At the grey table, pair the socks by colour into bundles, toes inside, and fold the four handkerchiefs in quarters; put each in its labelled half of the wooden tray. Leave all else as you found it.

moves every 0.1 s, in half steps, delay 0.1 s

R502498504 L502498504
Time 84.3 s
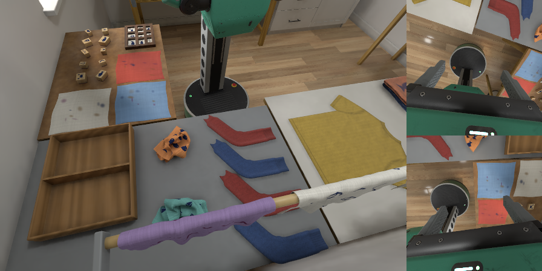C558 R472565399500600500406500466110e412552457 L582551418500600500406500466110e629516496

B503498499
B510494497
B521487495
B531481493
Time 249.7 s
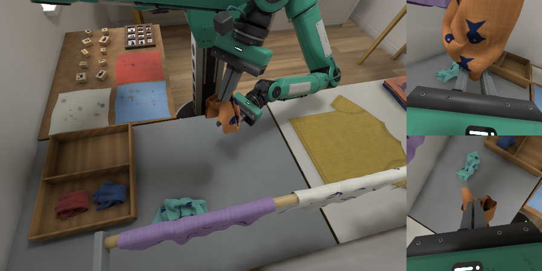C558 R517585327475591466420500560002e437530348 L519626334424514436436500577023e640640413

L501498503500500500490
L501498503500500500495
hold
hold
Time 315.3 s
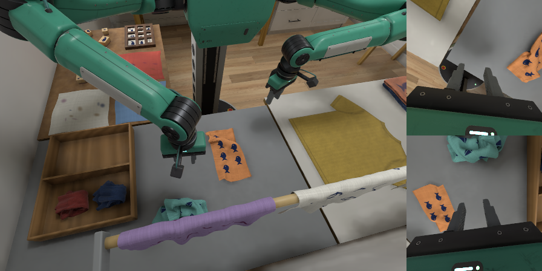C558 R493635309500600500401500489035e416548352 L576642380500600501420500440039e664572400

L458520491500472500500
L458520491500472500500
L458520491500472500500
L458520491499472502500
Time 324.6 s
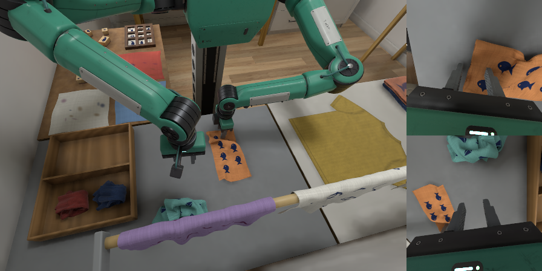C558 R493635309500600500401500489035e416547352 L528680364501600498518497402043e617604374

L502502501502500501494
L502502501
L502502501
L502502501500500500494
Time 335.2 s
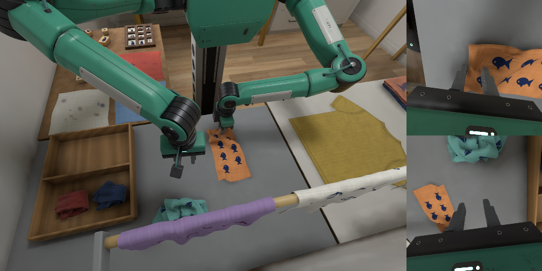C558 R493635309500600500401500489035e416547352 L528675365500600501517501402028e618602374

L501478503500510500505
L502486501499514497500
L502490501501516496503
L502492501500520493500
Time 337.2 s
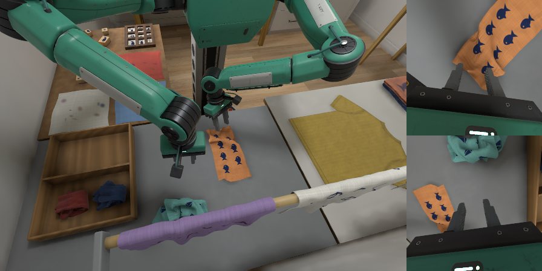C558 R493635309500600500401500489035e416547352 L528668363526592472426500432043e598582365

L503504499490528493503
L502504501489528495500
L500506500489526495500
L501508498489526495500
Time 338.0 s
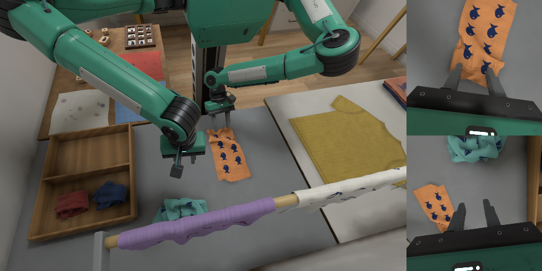C558 R493635309500600500401500489035e416547352 L529671361517584448405500469046e593577364

hold
hold
hold
hold
L504498501
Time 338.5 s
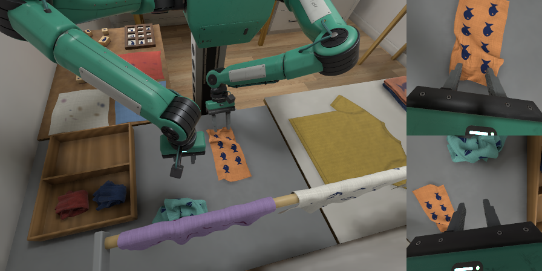C558 R493635309500600500401500489035e416547352 L528672361514582445403500476046e592576364

hold
hold
hold
L503510502
L503522502
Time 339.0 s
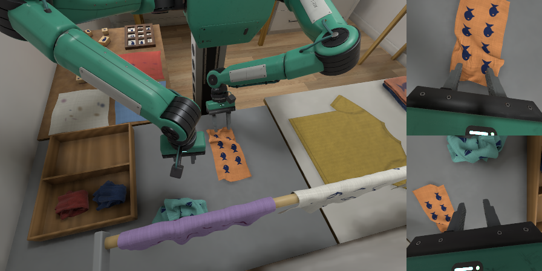C558 R493635309500600500401500489035e416547352 L529672361514582445403500476046e593576364

L502524501
L502518501
L501514503
L501512503
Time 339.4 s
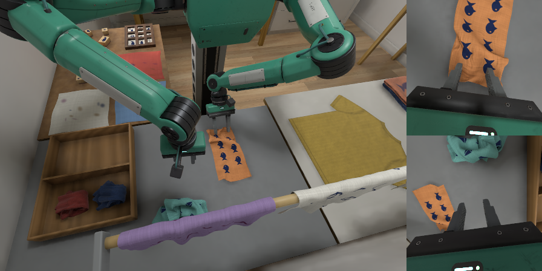C558 R493635309500600500401500489035e416547352 L529676361514582445403500476046e592579364

L501508503
L501506503
hold
hold
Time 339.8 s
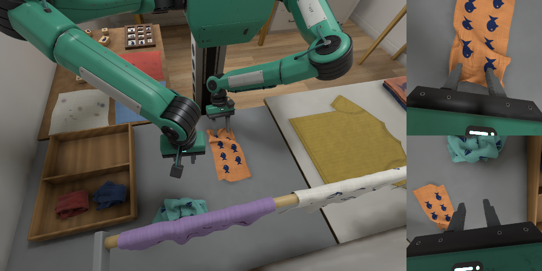C558 R493635309500600500401500489035e416547352 L529678361514582445403501476047e592581364

L502504501501500503496
hold
hold
hold
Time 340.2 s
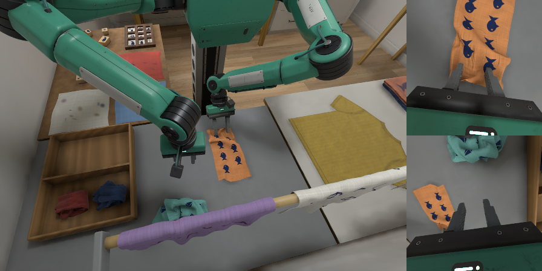C558 R493635309500600500401500489035e416547352 L529678361514582445403500476043e592581364

L501504503500500500495
hold
L499504502501500503495
hold
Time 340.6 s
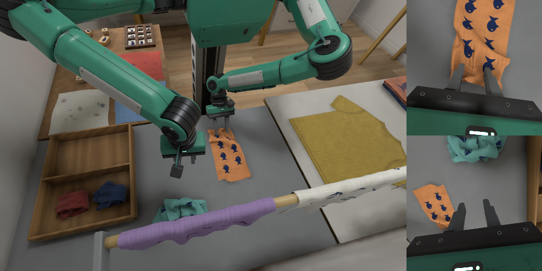C558 R493635309500600500401500489035e416547352 L529678361514582444403501476033e591581364

L501504503501500503495
hold
L501504503502500501494
hold
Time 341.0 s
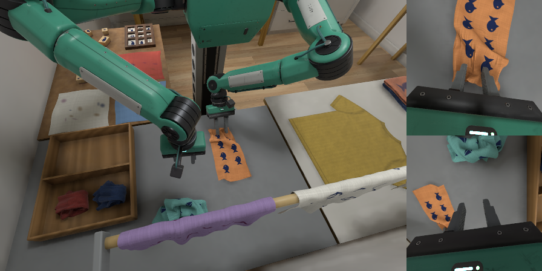C558 R493635309500600500401500489035e416547352 L529678361514582444403500476029e592581364

L500504500501500503496
hold
L501504503500500500494
hold
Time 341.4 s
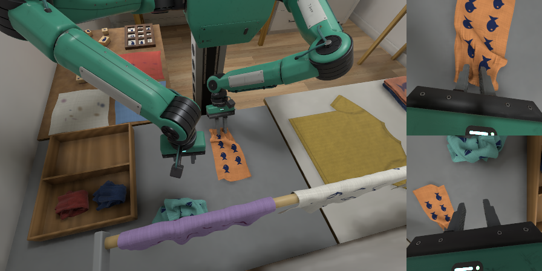C558 R493635309500600500401500489035e416547352 L529678361514582444403500476014e592581364

L499504502502500501496
hold
L502504501501500503496
hold
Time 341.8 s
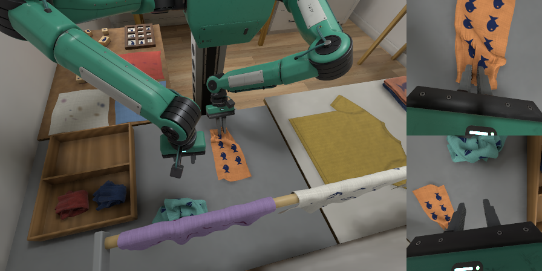C558 R493635309500600500401500489035e416547352 L529678361514582445403500476009e592581364

L501502503500500500500
hold
hold
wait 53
L502492501503500502500
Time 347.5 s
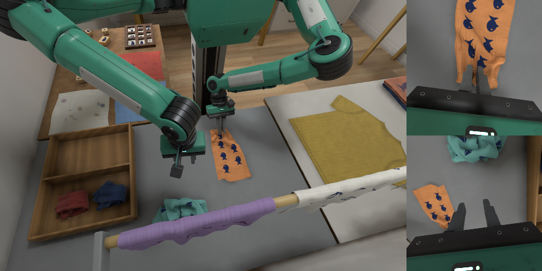C558 R493635309500600500401500489035e416547352 L529678361514582444403500476009e592581364

L500480500508500503500
L501474498511500502500
L503474499511500502500
L503476499509502501500
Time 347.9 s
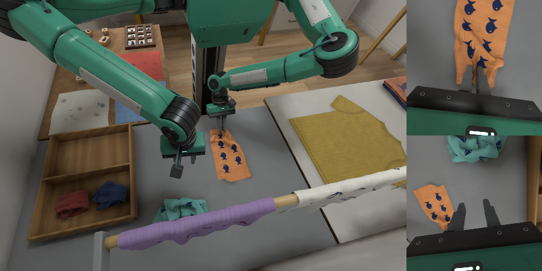C558 R493635309500600500401500489035e416547352 L529675361513585449403500476008e595578364

L503476495509500501500
L504476491509500504500
L504476491509500504500
L505476489511500502500
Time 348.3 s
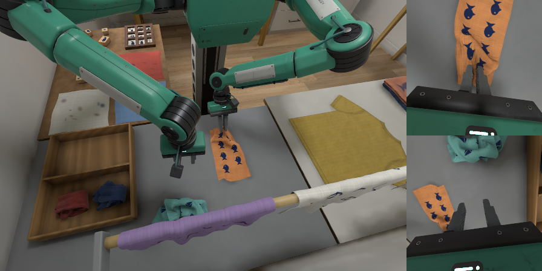C558 R493635309500600500401500489035e416547352 L529671360511588454403500476008e599573365

L504478488509500501500
L502486494506500502500
hold
hold
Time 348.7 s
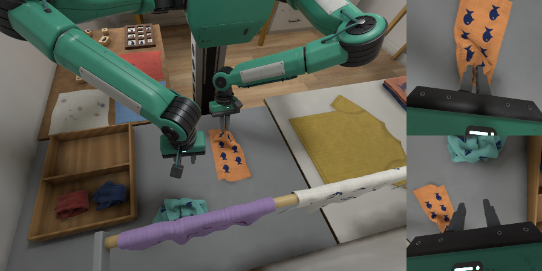C558 R493635309500600500401500489035e416547352 L530666357510591461403500476008e603569365

hold
hold
hold
L501500503
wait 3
L499516509491500499500
L497532515483500496500
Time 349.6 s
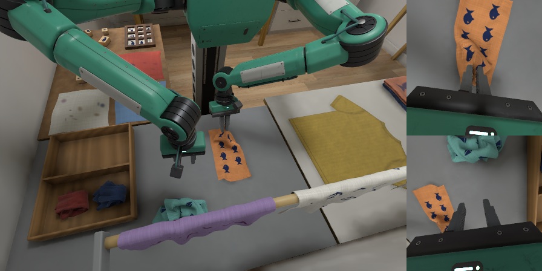C558 R493635309500600500401500489035e416547352 L530666357509592461403500476008e603569365

L494534515483500496500
L496530512487500498500
L499526509491500499500
L500522507493500500500
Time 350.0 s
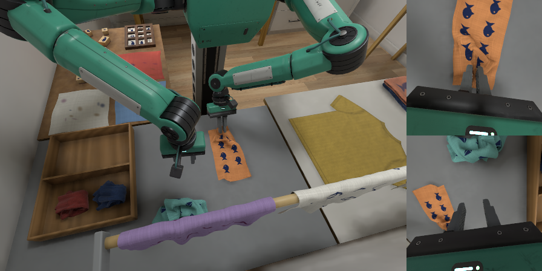C558 R493635309500600500401500489035e416547352 L529673360512586451403500476008e596576364

L501518506494500498500
L501514503
L501506503
hold
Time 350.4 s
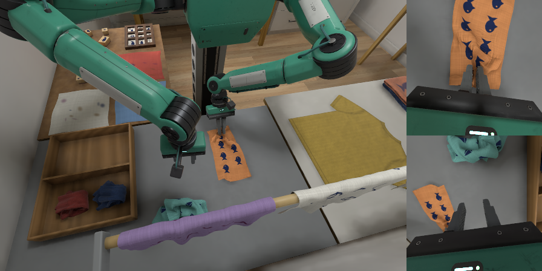C558 R493635309500600500401500489035e416547352 L529678360513584448403500476008e593580364

L502500501
hold
hold
L502500501499500502506
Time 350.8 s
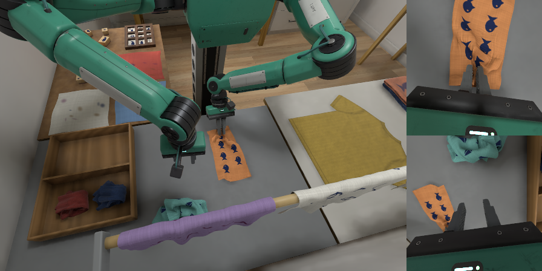C558 R493635309500600500401500489035e416547352 L529678360513584448403500476008e593580364

hold
L503500502500500500500
L502498504
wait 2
L502498501500500500508
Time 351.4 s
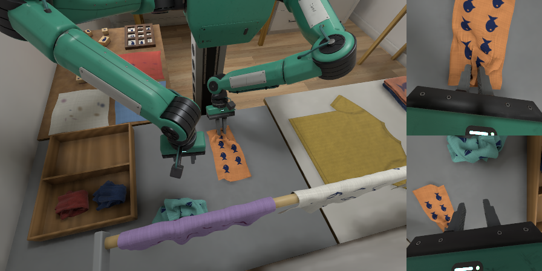C558 R493635309500600500401500489035e416547352 L529678360513584447403500476014e593580364

hold
hold
hold
L501500503500500500508
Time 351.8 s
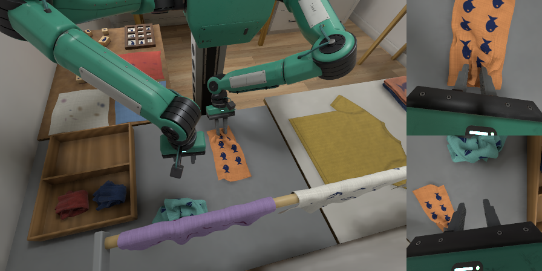C558 R493635309500600500401500489035e416547352 L529678360513584448403500476022e594580364

hold
L502498501500500500508
hold
L501498503500500500507
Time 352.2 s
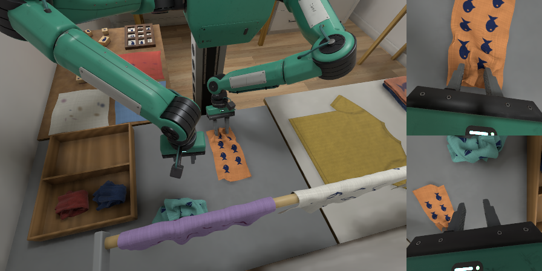C558 R493635309500600500401500489035e416547352 L529678360513584448403500476038e593580364

L501498503
L501498503499500502505
L502498501
L502498501
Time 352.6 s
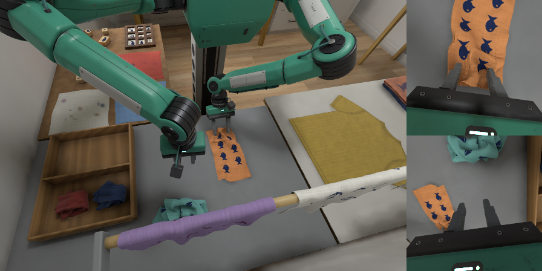C558 R493635309500600500401500489035e416547352 L529678360512584448403500476050e594580364

hold
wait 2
L501486503503500499500
L502474504504500501503
L503470502506500502503
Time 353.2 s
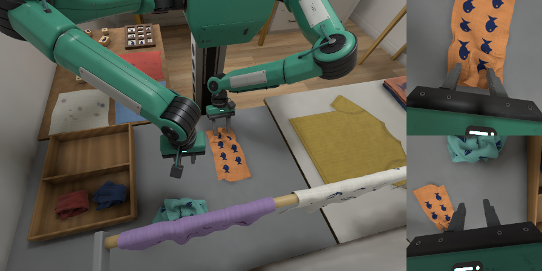C558 R493635309500600500401500489035e416547352 L529678360512584448403500476050e594579364

L502472504506500502500
L502484504504500501500
L502494501
hold
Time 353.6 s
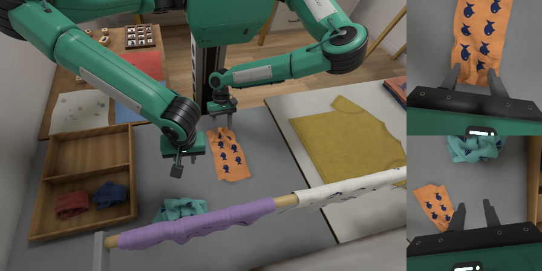C558 R493635309500600500401500489035e416547352 L529672361512587452403500476053e597575364

hold
L504506512515500503494
L508514520527500506493
L508516517523500506500
